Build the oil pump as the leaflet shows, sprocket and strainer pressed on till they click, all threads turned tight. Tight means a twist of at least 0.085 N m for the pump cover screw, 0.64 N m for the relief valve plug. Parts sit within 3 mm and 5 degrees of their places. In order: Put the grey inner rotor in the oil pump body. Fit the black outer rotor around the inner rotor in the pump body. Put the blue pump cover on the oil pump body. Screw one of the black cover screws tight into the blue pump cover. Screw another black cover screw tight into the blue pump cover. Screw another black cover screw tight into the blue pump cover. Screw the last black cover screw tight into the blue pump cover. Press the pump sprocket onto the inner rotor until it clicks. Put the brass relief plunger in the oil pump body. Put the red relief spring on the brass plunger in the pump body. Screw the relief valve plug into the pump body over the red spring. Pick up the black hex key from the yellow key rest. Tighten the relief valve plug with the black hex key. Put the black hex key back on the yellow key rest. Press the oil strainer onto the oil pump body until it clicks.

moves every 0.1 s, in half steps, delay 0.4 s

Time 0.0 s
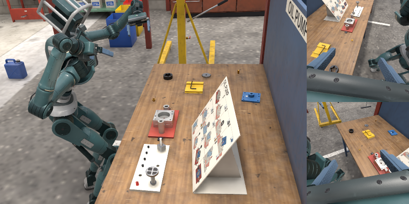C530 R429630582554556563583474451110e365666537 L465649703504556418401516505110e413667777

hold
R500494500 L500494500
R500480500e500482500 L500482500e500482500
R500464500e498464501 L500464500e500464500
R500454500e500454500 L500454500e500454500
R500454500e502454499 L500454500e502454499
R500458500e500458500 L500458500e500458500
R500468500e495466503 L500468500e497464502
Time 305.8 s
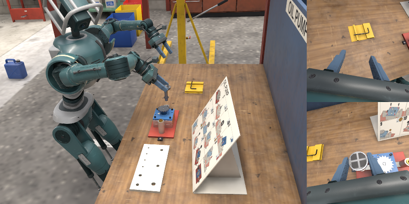C530 R500682593571570493490500400046e454622524 L505680689552577463443500418061e416650752

R500500500
R498504501
R497508502502500499500
R497510502
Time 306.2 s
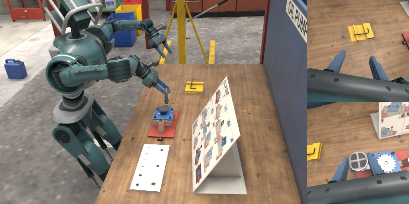C530 R500685592571570493490501400046e455623524 L505680688552577463443500418061e416649752

R498510501
R498510501
R498510501
R499508498
R499506498
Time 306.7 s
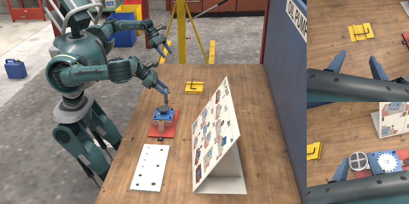C530 R499687593571570494490501400046e455625524 L505680688552577463443500418061e416649752

R500506500
hold
R500504500
R500504500
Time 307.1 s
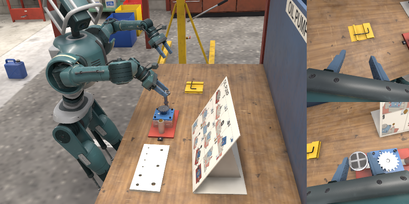C530 R499689593571570494490501400046e456626525 L505680688552577463443500418061e416649752

R500508500
R501510502
R500510500
R498510501
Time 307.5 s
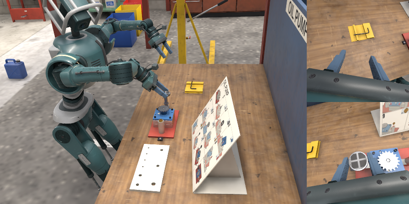C530 R499690593571570494490501400046e456627525 L505680688552577463443500418061e416649752

R498510501
R501510502
hold
R500500500
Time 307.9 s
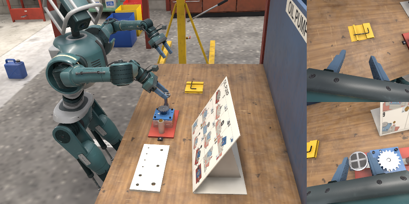C530 R499692593571570494490501400046e457628525 L505680688552577463443500418061e416649752

hold
hold
hold
hold
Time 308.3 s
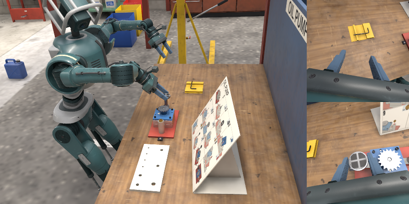C530 R499693593571570494490501401046e457629525 L505680688553577463443500418061e416649752

hold
R496508501
R493516500
R492524499
R489532498
R489538498
R486540498
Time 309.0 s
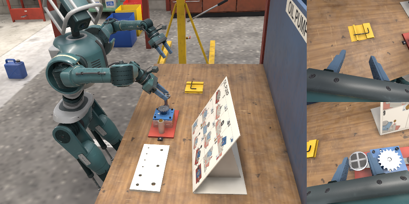C530 R499693593572570494490501401046e457629525 L505680688552577463443500418061e416649752

R486542498
R487538499
R490528500
R493516500
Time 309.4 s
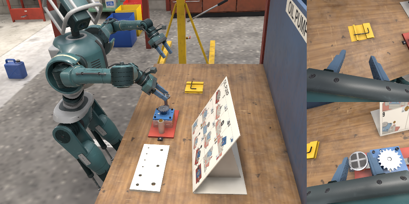C530 R499693592575566494490502401046e457631525 L505680689553577463443500418061e416649752

R498508501
R501500502
R501498502
hold
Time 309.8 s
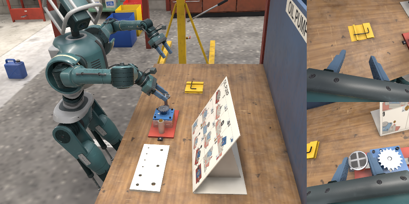C530 R499694592574567494490502401046e457631525 L505680688553577463443500418061e416649752

hold
hold
R501496502
hold
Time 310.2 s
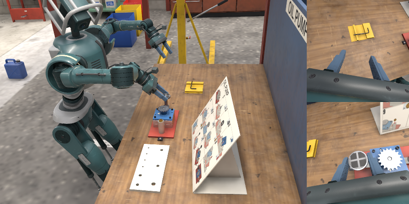C530 R499694592571570494490502401046e457630525 L505680688552577463443500418061e416650752

hold
R500500500500500500500
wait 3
R500500500500500500518
hold
hold
R500500500
R497494500
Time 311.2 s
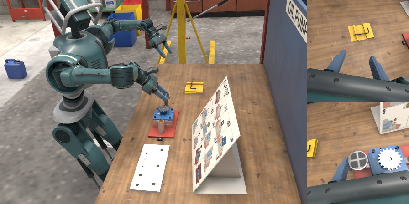C530 R499694592571570494490502401046e457630525 L505680688552577463443500418061e416649752

R489476495500498500500
R482464481498496501500
R478462452498492501500
R477466426500490503500e428480411
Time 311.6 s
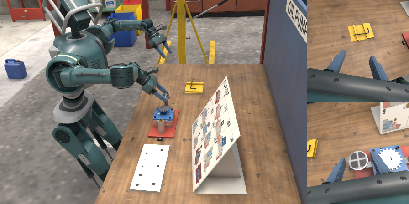C530 R499694593571570494490502401064e457630525 L505680688552577463443500418061e416649752

R477470411501488504500e405482403
R475474408501488504497e389492404
R476472407500488503500
R477474408500488503500
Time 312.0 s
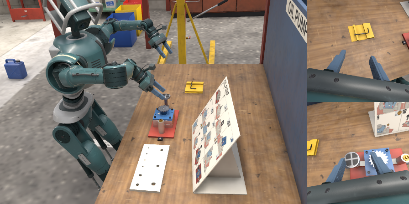C530 R495686585571571497494501400064e451626517 L505680689552577463443500418061e416649752

R478476406501486504500
R477478404499486506500
R477480404498488504500
R475486405497488502500
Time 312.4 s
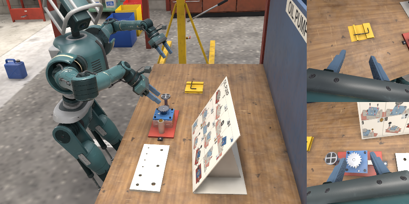C530 R489680564569572503504501400061e427625496 L505680688552577463443500418061e416649752

R475494405498486504500
R473504406498486504500
R474516413497488502500
R477524428497490502500
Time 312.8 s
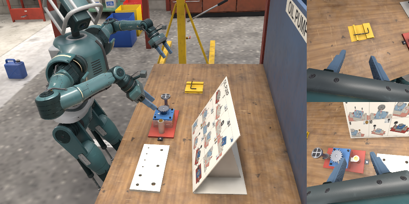C530 R484675543566574510514501401061e397634485 L505680688552577463443500418061e416649752

R482522449498492501500e462530512
R488514469498494501500
R495506486
hold
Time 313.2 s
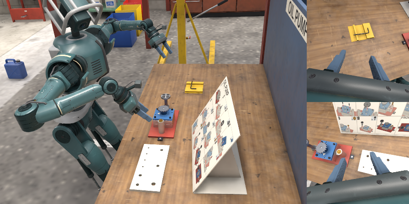C530 R478677524563576515523500403061e376645486 L505680688552577463443500418061e416649752

hold
hold
hold
hold
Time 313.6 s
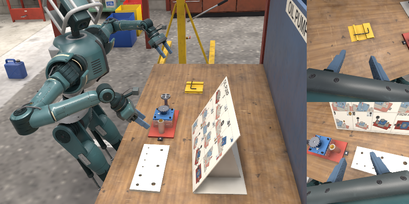C530 R476679518562576517527500404061e370650487 L505680688552577463443500418061e416649752

hold
hold
hold
hold
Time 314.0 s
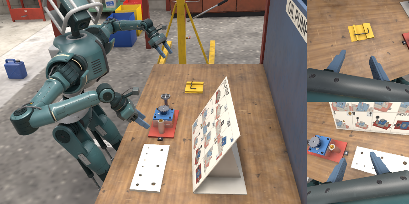C530 R476679518562577517527499404061e370650487 L505680688552577463443500418061e416649752

hold
hold
hold
hold
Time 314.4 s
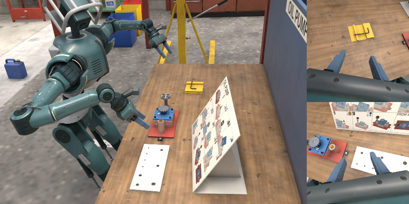C530 R476679518562577517527499404061e370650487 L505680688552577463443500418061e416649752

done
